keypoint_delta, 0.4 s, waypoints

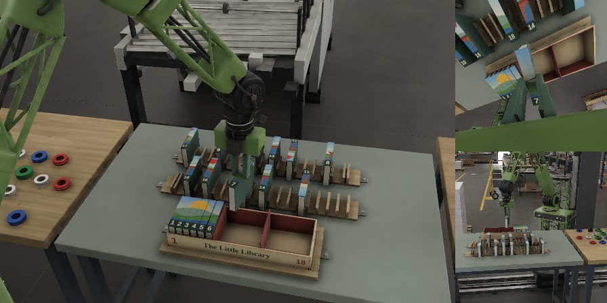R -9 749 874, -2 100 -4, 91 0 -41, 18. Base. Camera 933, -3 61 79, 100 6 0

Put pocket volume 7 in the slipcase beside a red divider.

R457515468506499485493500502 B500500500
